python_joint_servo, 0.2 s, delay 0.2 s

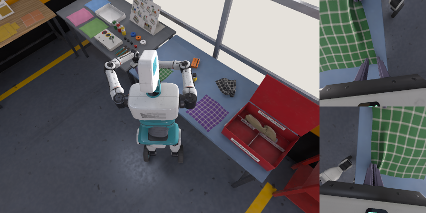R joints 87 -1 -101 74 -90 79 28, 451 65 23, 0 0 -100, 73 -68 0, 2. L joints 93 28 -113 66 102 -72 -98, 579 222 21, 0 0 -100, -73 68 0, 30. Torso joints 354. Base. Camera -618 -163 1489, 48 10 -87, 5 -100 -8
right.servo_j([1.519, -0.019, -1.757, 1.293, -1.566, 1.378, 0.496])
right.gripper.move(0.002)
left.servo_j([1.628, 0.491, -1.964, 1.146, 1.772, -1.258, -1.706])
left.gripper.move(0.030)
torso.move(0.354)
base.move(0.000, 0.000, 0.000)

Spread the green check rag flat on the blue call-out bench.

right.servo_j([1.523, -0.018, -1.753, 1.295, -1.563, 1.383, 0.496])
right.gripper.move(0.005)
left.servo_j([1.634, 0.498, -1.962, 1.156, 1.772, -1.263, -1.703])
